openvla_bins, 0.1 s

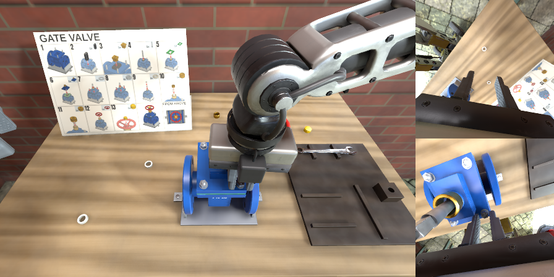R 58 77 351, 0 66 75, 100 5 -5, 20. L -284 -3 273, 0 66 75, -50 -65 57, 43. Base. Head 0 49. Camera 476, 0 -66 -75

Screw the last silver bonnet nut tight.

129 128 128 128 101 97 63 128 128 128 128 128 128 99 128 128 128 128 128
